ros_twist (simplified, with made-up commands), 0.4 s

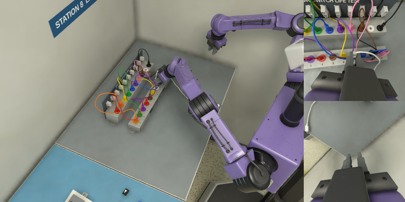R 518 -318 232, 15 -23 -96, 93 -30 22, 21. L 691 -70 107, 58 -3 -82, -5 -100 0, 11. Base. Camera 100 775 1149, 39 -52 -76, -80 -60 0

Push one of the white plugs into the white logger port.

right_twist: {linear: {x: 0.000, y: 0.000, z: 0.000}, angular: {x: 0.00, y: 0.00, z: 0.00}}
right_gripper: {position: 0.021}
left_twist: {linear: {x: 0.000, y: 0.002, z: 0.000}, angular: {x: -0.01, y: -0.01, z: 0.00}}
left_gripper: {position: 0.000}
cmd_vel: {linear: {x: 0.000, y: 0.000}, angular: {z: 0.000}}
